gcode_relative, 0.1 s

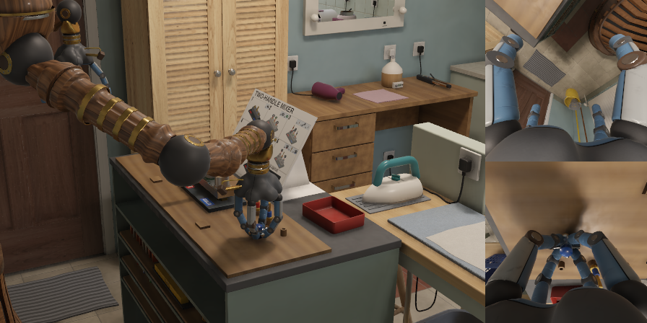R 650 -293 37, 0 0 -100, 71 71 0, 18, tips 0 -19 178, 19 0 179, 0 19 178, -19 0 179. L 342 486 283, 0 0 -100, 0 -100 0, 195, tips 0 110 179, 110 0 179, 0 -110 179, -110 0 179. Base. Camera -132 -1830 884, 40 85 -35, 90 -43 -1

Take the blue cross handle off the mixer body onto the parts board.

T1 G91 G1 X0.2 Y0.7 Z-1.7 A0.0 B0.0 C0.0 S3.4
